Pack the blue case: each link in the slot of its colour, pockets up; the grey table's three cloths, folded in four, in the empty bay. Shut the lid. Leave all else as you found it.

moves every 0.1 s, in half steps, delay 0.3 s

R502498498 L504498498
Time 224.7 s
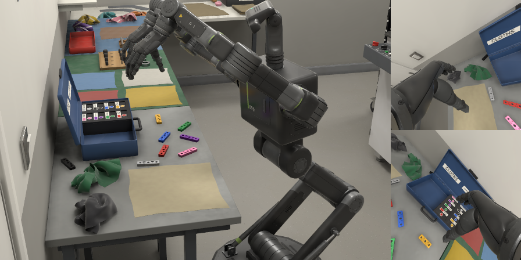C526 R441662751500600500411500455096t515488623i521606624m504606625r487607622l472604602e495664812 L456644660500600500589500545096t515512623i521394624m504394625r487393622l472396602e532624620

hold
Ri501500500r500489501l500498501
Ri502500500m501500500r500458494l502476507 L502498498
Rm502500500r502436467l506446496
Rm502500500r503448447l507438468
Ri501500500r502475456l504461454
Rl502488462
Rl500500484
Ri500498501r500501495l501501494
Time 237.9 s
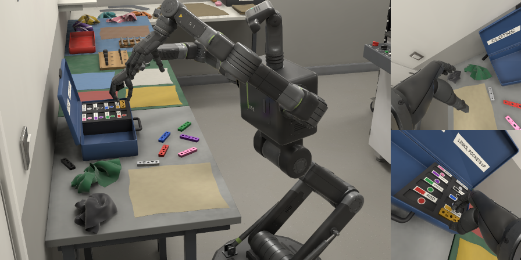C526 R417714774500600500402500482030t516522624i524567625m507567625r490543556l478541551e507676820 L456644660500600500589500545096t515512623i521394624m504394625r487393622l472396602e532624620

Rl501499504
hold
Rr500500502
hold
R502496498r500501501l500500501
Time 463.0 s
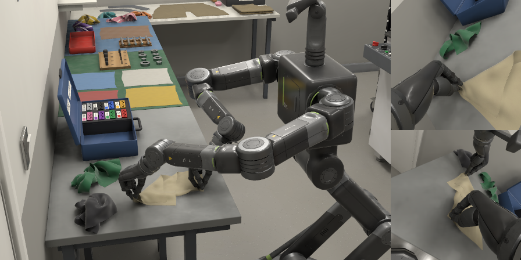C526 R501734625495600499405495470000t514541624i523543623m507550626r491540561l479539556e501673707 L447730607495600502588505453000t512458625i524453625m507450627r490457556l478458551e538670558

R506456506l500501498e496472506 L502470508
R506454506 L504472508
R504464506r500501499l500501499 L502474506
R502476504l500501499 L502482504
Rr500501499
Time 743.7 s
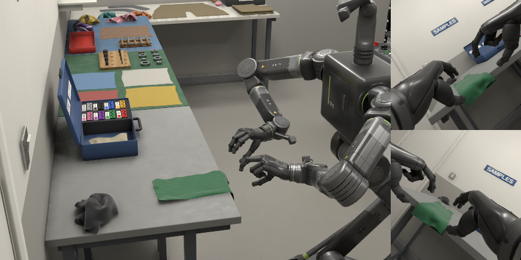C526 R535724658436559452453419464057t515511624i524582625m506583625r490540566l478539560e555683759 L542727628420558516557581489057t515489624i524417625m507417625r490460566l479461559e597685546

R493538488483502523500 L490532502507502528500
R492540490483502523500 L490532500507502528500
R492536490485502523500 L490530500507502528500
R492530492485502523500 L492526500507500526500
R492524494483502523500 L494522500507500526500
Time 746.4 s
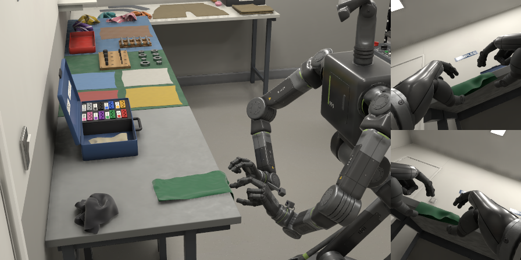C526 R530742653419500442500400500057t515511624i524582625m506583625r490540566l478539560e564714737 L535742628402500522500600500057t515489624i524417625m507417625r490460566l479461559e601714565

R474490497 L474498495
R472490497 L472496497
R472492495 L472494495
R474492495 L474494495
R480494497 L480494495
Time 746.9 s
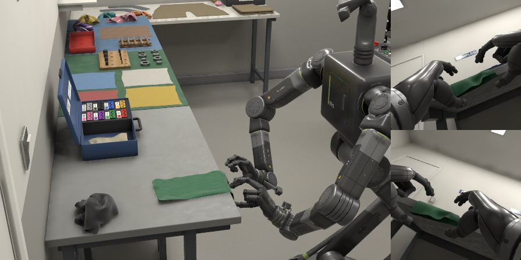C526 R526741653419500442500400500077t515501624i524593625m506593625r490540566l478539560e563713737 L531743628403500522500600500077t515499624i524407626m507407625r490460566l479461559e600714566

R488494499 L488496497
R496492500 L496492500
R500490500 L500490500
R502490500 L502488500
R502492500 L502490500
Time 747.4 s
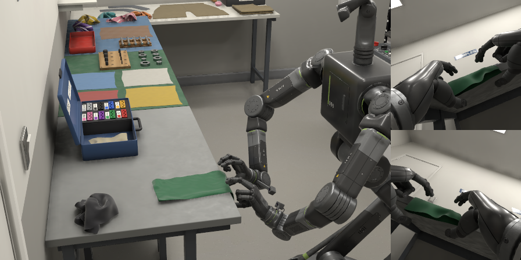C526 R520740652419500442500400500077t515501624i524593625m506593625r490540566l478539560e562712736 L525742626403501522500600500078t515499624i524407626m507407625r490460566l479461559e598713567

R502494500
hold
hold
R500494500 L502494500
R502492500 L502490500
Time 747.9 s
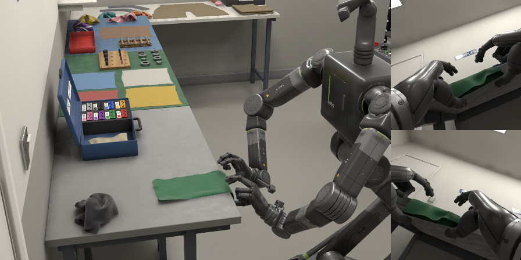C526 R520738652419500442500400500077t515501624i524593625m506593625r490540566l478539560e561711737 L525741626402501522500600500078t515499624i524407626m507407625r490460566l479461559e598712566

R504490502 L504488502
R506492502 L508490502
R506492502 L512492503
R510494500 L514492503
R512494503 L516492503
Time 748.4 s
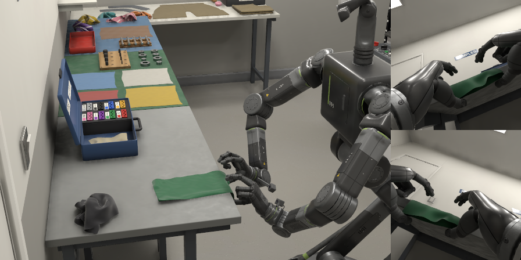C526 R520737652419500442500400500077t515501624i524593625m506593625r490540566l478539560e561711738 L525739627402501522500600500078t515499624i524407626m507407625r490460566l479461559e598712565

R514494503 L518490503
R514490503 L518488503
R514488503 L518484503
R512486503 L516482503e498492492
R510484502 L514480503e496490492
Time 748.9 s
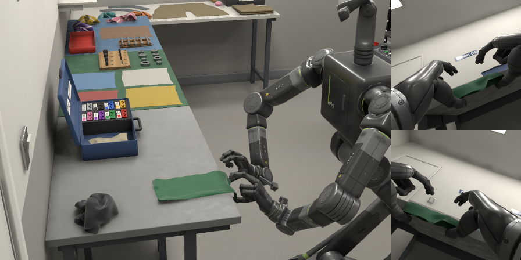C526 R523735652418500442500400500077t515501624i524593625m506593625r490540566l478539560e561710739 L529737627402501522501600500078t515500624i524407626m507407625r490460566l479461559e599711563

R508482500 L510476502
R506480500 L508476502
R506480500 L506476502502500502500
R504482500 L504480500
R502484502 L502482500
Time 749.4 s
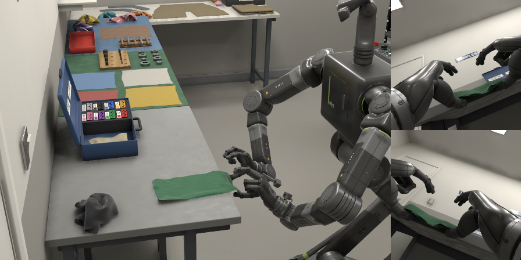C526 R525732653418500442500400500077t515501624i524593625m506593625r490540566l478539560e561709741 L532733628402501522501600500078t515500624i524407626m507407625r490460566l479461559e600709560

R502488502 L502484500
R502492500
hold
hold
hold
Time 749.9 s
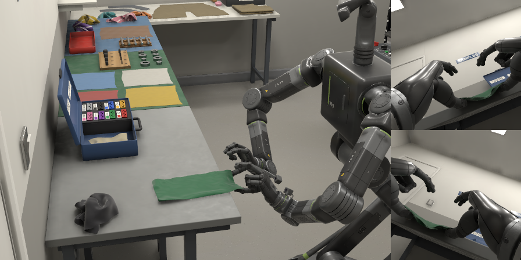C526 R526728653418500442500400500077t515501624i524593625m506593625r490540566l478539560e560707743 L533728628402500522500600500078t515500624i524407626m507407625r490460566l479461559e600707558

R500500500t500507500i500495500m500495500 L500498500t500494500i500504500m500505500
hold
R500502500i500495500m500495500 L500500500i500504500m500505500
R500502500t500505500i500495500m500495500e496498494 L500504500t500495500i500504500m500505500
R500504500t500505500i500495500m500495500 L500506500t500495500i500505500m500505500
R500504500t500505500i500495500m500495500 L502506500t500495500m500505500
R502506502t500505500i500495500m500495500 L502506500t500495500i500505500m500505500
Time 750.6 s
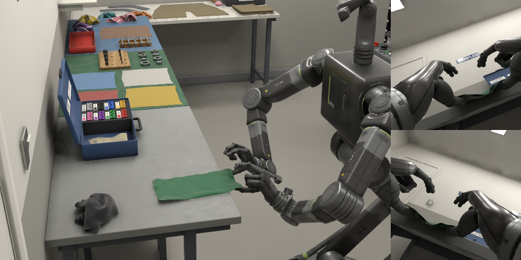C526 R526729653419500442500400500066t515507624i524589625m506588625r490540566l478539560e560707743 L533728628402500522500600500068t515494624i524411625m507411625r490460566l479461559e600707558

R502506502t500504500i500495500m500495500 L502504502t500496500i500505500m500505500
R502506500t500504500i500495500m500495500 L502504502t500496500i500505500m500505500
R502504500t500504500i500495500m500495500 L502506500t500496500i500505500m500505500
R500504500i500495500m500495500 L500506498t500496500i500505500m500505500
R500506500t500504500i500495500m500496500 L500506500t500496500i500505500m500505500
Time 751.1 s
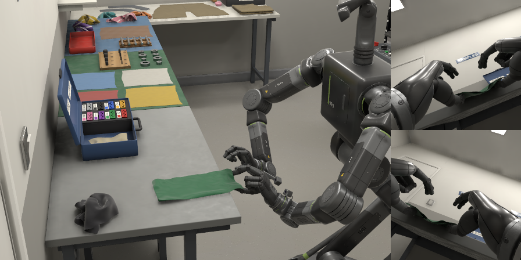C526 R525730653419500442500400500052t515514624i524581625m506580625r490540566l478539560e560708742 L532730628402500522500600500054t515487624i524418625m506419625r490460566l479461559e600708559

R502506500i500495500m500496500 L502504500t500496500i500505500m500505500
R502504500t500504500i500495500m500496500 L502504500t500496500i500505500m500505500
R502504500t500504500i500495500m500496500 L502504500t500496500i500505500m500505500
R502504500t500504500i500495500m500496500 L500506500t500496500i500505500m500505500
R502506500t500504500i500495500m501496500 L500506500t500496500i500505500m500505500
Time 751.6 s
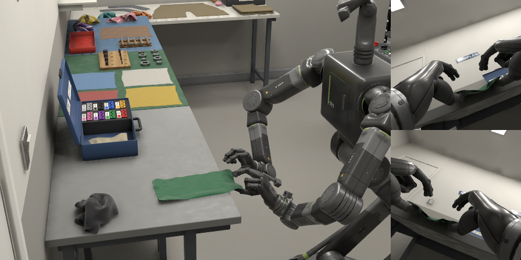C526 R525732653419500442500400500040t515519624i524573625m506573625r490540566l478539560e561709741 L532732628402500522500600500041t515482624i524426626m506427625r490460566l479461559e600709560

R500506500t500504500i500495500m501496500 L500504500t500496500i500506500m500505500
R500504500t500504500i500495500m500496500 L502504502t500496500i500506500m500505500
R500504500t500504500i500495500m500496500 L502504502t500496500i500506500m500505500
R502506500t500504500i500495500m500496500 L502506500t500495500i500506500m500505500
R502506500t500504500i500495500m500496500 L502506500t500495500i500506500m500505500
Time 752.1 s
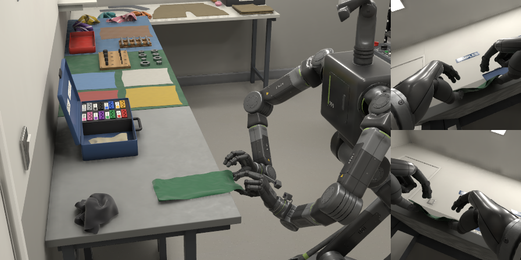C526 R526734653419500442500400500027t515524624i524565625m507567625r490540566l478539560e561710741 L532734628402500522500600500027t515476624i524434626m506434625r490460566l479461559e600710561

R502504502t500504500i500495500m500496500 L502506500t500495500i500506500m500505500
R502504502t500504500i500495500m500495500 L500504500t500495500i500506500m500505500
R502506500t500504500i500494500m500495500 L500506500t500495500i500506500m500505500
R500506500t500504500i500494500m500495500 L502506500t500495500i500506500m500505500
R500504500t500505500i500494499m500495500 L502506500t500495500i500507499m500506500
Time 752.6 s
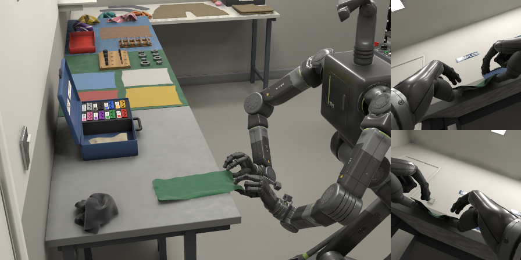C526 R525735653419500442500400500015t515530624i524558626m506561625r490540566l478539560e562710740 L533735628402500522500600500012t515470624i524443626m506442625r490460566l479461559e600711562

R500504500t500505500i500494499m500495500 L500504500t500495500m500506500
Rt500505500m500495500 L500502500t500494500m500506500
R502502500t500505500i500497499m500495500 Lt500497499i499502500m500503499
Rt500506500m500494500 Lt501488497i498506498m499506497r500500499l500500499
Rt500507499 Lt501481493i496510496m498510494r500500497l500500498
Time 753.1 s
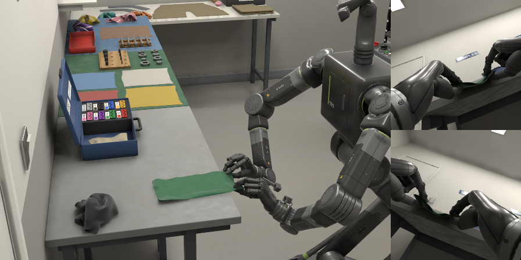C526 R525737653419500442500400500000t515536624i524550625m506554625r490540566l478539560e562711739 L532737628402500522500600500000t515465625i524450626m507449626r490460566l479461559e601712563

Rt500508499i499499500m500498499 Lt502476491i496511495m498512493l501500497
Rt501512496i498496499m499494497r500500499l501500499 Lr500500497
Rt502519493i497493497m498491494r500500497l501500497 Lr500500497l501499497
Rt502524490i496490496m498487493 Li497512495m498511494r500500497
Rr500500497 Lr500500497l500500498
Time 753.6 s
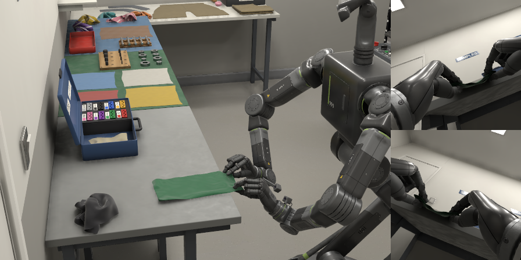C526 R526738653419500442500400500000t515537626i525549625m507550627r490540566l478539560e563712739 L532737628402500522500600500000t515464625i524450626m506450626r490460564l479461558e601712563

Rr500500497l501500498 Lr500500497l500500498
Rt503523491i497490496l501501498 Ll500500498
Rr500500497l501501498 Lr500499497l500499498
Rr500500497l500500498
Rl500500498 Ll500499499
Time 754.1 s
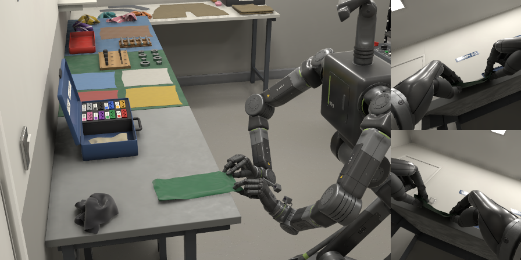C526 R526738653419500442500400500000t514539625i523549625m504549626r490540561l479539556e563712739 L532737628402500522500600500000t514463625i526451625m504451626r490460559l479461554e601712563

Rr500501497l500500498 L502500500r499499499l500499499
Rl500501498
Lr500499499l500499499
Rr499501499l500501499 Lr500498499
hold
Rr499501499l500501499
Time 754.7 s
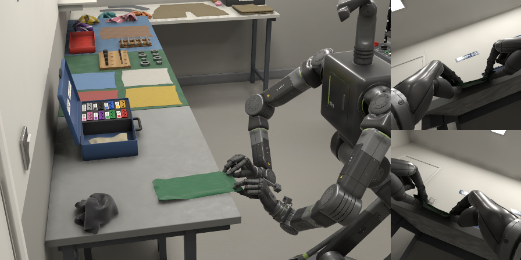C526 R526738653419500442500400500000t514538625i524548625m504549626r490541557l479540552e563712739 L533738628402500522500600500000t514463625i526452625m504451626r490459557l478459551e601712563

Rr500502499
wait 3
R500492500500500498500 L500494500498500496500
R498488500502502494500 L498488500498500494500
R496478500505502488500 L496478500499498488500e495480480
R496472500507502484500 L494472500499498484500e495472474
R494464500509502480500 L494464500499498478500
R492460498511502478500e485460531 L492460498499498476500
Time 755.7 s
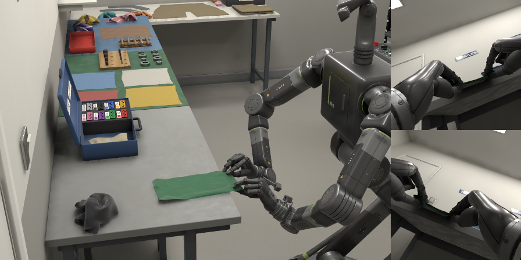C526 R525737653418502442498400499000t514538625i524548625m504549626r490543556l478542551e562711740 L532737628403502522502600500000t513463625i526452625m504451626r490457556l478458551e601711562

R492456498511500476500e483458529 L492456500499498474500
R492456498511502476500 L490454500499498474500
R490454498511502476500 L486452499497498474500
R486448497511502476500 L484450497497500474500
R482444497511500476500 L482444495497500474500e495448472
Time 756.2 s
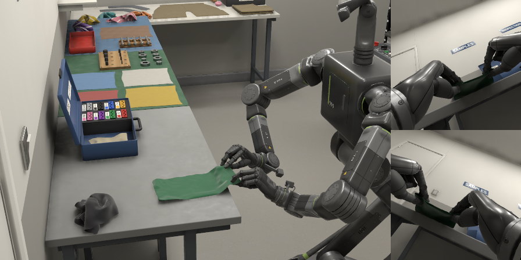C526 R523729652419521445481402491000t514538625i524548625m504549626r490543556l478542551e559703747 L530729628404520520521598500000t513463625i526452625m504451626r490457556l478458551e601703554

R478442497511500476500 L480442495497500474500e491444476
R476442497511500476500 L478440495497498474500e491444478
R476440497513502477500 L476440495495498474500e489444481
R478438499513502477500 L476438495495500474500e489440483
R478440499513500477500 L476440495497500474500e487438485
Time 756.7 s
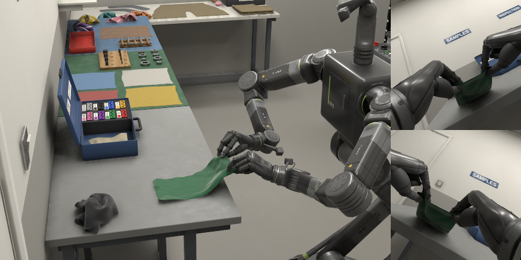C526 R520717651425542449461410482000t514539625i524549625m504549626r490543556l478542551e556692754 L526717627411542519543590498000t514461624i526452625m504451626r490457556l478458551e600691547

R474438497511500476500e482428503 L476438493497500474500e486432489
R472438497511500476500e482426499 L474438493497500474500e486430493
R470434497511502478500e486424497 L468436493495500476500e484426497
R466434496511500478500e488424497 L466436492497500476500e488424499
R462432494511500478500 L464432492497500476500
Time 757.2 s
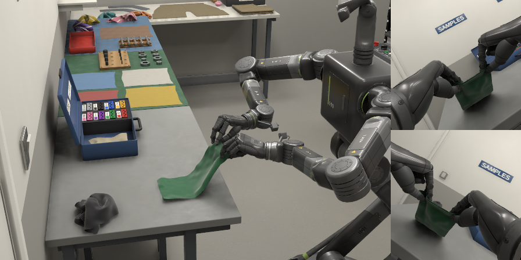C526 R514703650436562454444422472000t515539625i524549625m504549626r490543556l478542551e551677756 L520703626424562518563578496000t514461624i526452625m504451626r490457556l478458551e597676543

R462430496511500478500 L460430492497500478500
R462430496511500480500 L460430492497500478500
R460428496511500480500e499422484 L460430490497500478500
R460430494509500482500e501424482 L460430490499500480500e496454506
R462428494507500484500 L460430490499500482500
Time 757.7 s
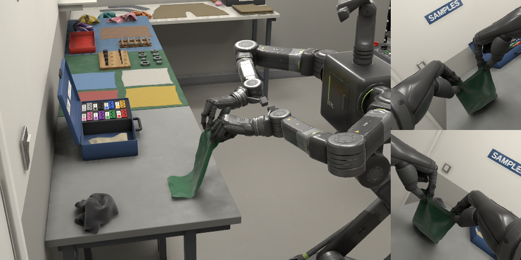C526 R507688648450577461430437465000t515539625i524549625m504549626r490543556l478542551e548658755 L512688625439577517577563494000t514461624i526452625m504451626r490457556l478458551e594658543

R464430494505500486500 L462432490499500484500e495428522
R464430496504500490500 L464430492498500490500e499422522
R466430498502500492500 L466430492500498492500e499442520
R464428498502502494500 L466430492500498494500e493458524
R464430496500502494500 L464430490500498494500e493462524
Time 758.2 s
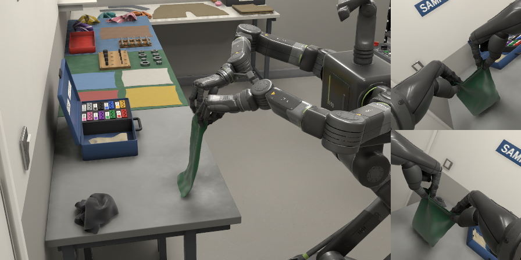C526 R498671646463587466423451460000t515539625i524549625m504549626r490543556l478542551e549641751 L503672623453587517587548493000t514461624i526452625m504451626r490457556l478458551e591643547

R466432494500502494500 L466434490500500494500e491466526
R470438497500502496500 L470438491
R474448499502500496500 L474448493502498498500
R482464499 L482464493500498498500
R488474499 L488474495500498498500
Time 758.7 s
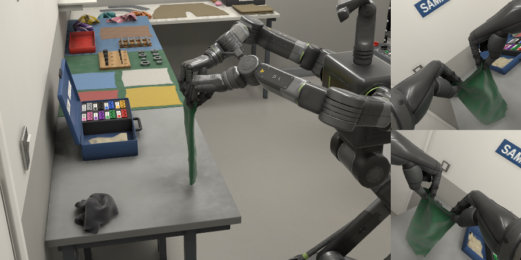C526 R490655644469589468420457459000t515539625i524549625m504549626r490543556l478542551e550631745 L494656621459589517590543493000t514461624i526452625m504451626r490457556l478458551e590631553

R496486502500502500500 L494484496
L500494498500500500500
L502498498
hold
R500498502
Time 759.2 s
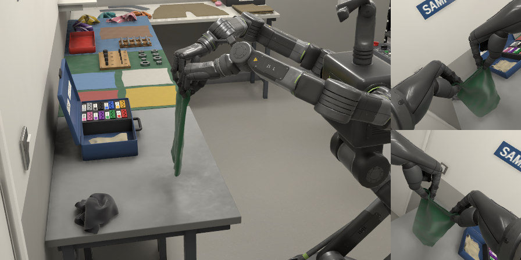C526 R485647644471590469419459459000t515539625i524549625m504549626r490543556l478542551e549628741 L490647620461590518591541494000t514461624i526452625m504451626r490457556l478458551e588628556

hold
hold
hold
hold
hold
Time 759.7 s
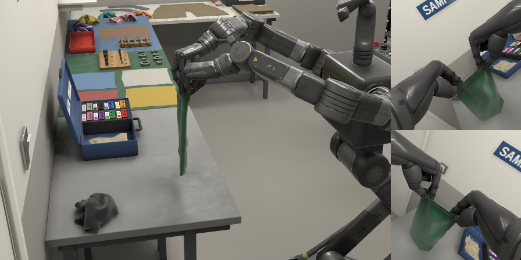C526 R485646644470590469419459459000t515539625i524549625m504549626r490543556l478542551e549628741 L490647620460590518591541493000t514461624i526452625m504451626r490457556l478458551e588628556

hold
hold
B501498500
B504493500
B508485500
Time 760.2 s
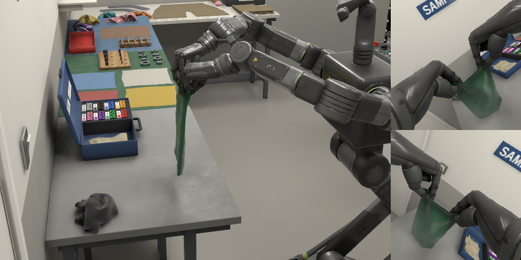C526 R485646644470590469419459459000t515539625i524549625m504549626r490543556l478542551e549628741 L490647620460590518591541493000t514461624i526452625m504451626r490457556l478458551e588628556

B513476500
B517468500
B521461500
B525455499
B527450499
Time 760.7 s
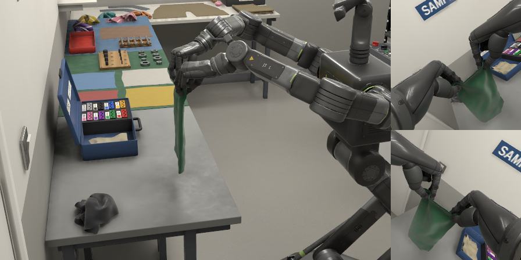C526 R482646648470590469419459459000t515539625i524549625m504549626r490543556l478542551e545628746 L486647624460590518591541494000t514461624i526452625m504451626r490457556l478458551e584628562

B529446500
B531442500
B532441500
B533439500
B533440500
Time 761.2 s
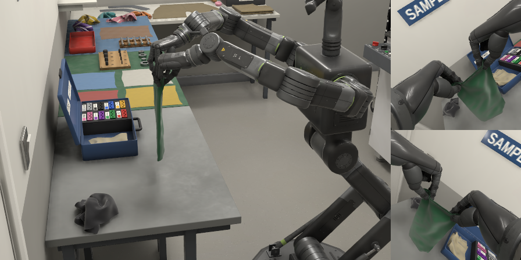C526 R463647671470590469419459459000t515539625i524549625m504549626r490543556l478542551e527628769 L467647648460590518591541493000t514461624i526452625m504451626r490457556l478458551e565628584

B531443499
B529447499
B527451500
B524456500
B520463500
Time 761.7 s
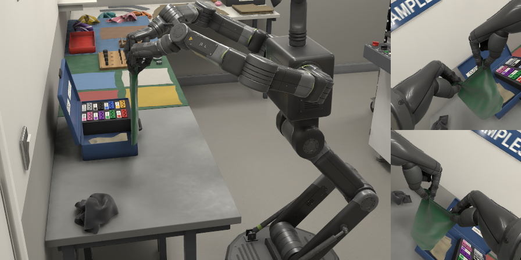C526 R438647700471590469418459459000t515539625i524549625m504549626r490543556l478542551e503628797 L443648677461590518591541493000t514461624i526452625m504451626r490457556l478458551e541628612

B516470500
B512478500
B507486500
hold
hold
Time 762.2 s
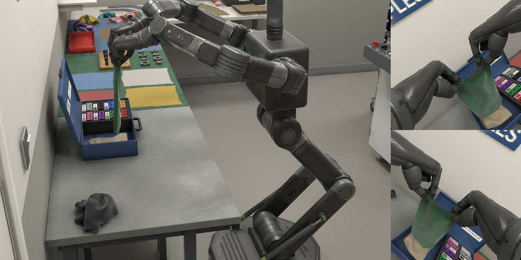C526 R422647720470590468418459459000t515539625i524549625m504549626r490543556l478542551e487628817 L426647697461590518591541493000t514461624i526452625m504451626r490457556l478458551e525628632

hold
hold
hold
hold
hold
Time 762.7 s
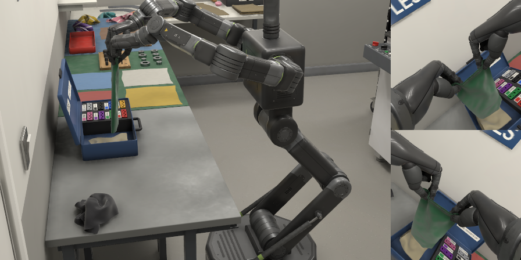C526 R420646722470590469419459459000t515539625i524549625m504549626r490543556l478542551e484628820 L425647699460590518591541493000t514461624i526452625m504451626r490457556l478458551e523628635

hold
hold
hold
hold
R502498500 L502498500
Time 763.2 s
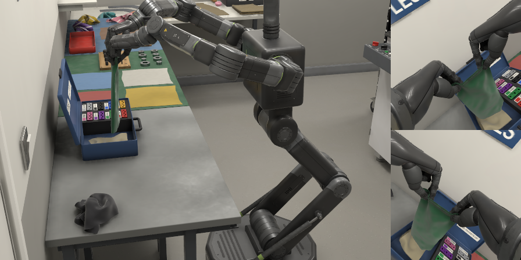C526 R420647723470590469418459459000t515539625i524549625m504549626r490543556l478542551e484628820 L424647699461590518591541493000t514461624i526452625m504451626r490457556l478458551e523628635

hold
hold
R502498502
hold
hold
